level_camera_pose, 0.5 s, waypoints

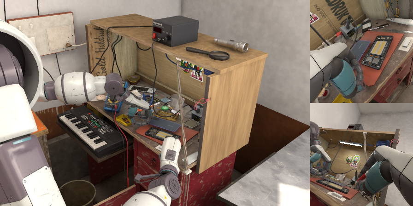R 81 738 1013, 11 49 87, 24 -86 45, 0, tips 21 43 153, 24 70 155, 9 56 79. L -45 810 1275, 5 99 -11, -95 1 -32, 0, tips 24 -49 133, 28 -66 135, 9 -55 83. Base. Camera 1592, 1 47 88, 100 -3 0
R520685503511549587524414545000t500500500i500500500m500500500 L489703569505599489405501468000t500500500i500500500m500500500 B500500500

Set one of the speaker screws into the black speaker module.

R529689495507550586536418545000t502509497i501491497 Lt501498499i501502499m500500501
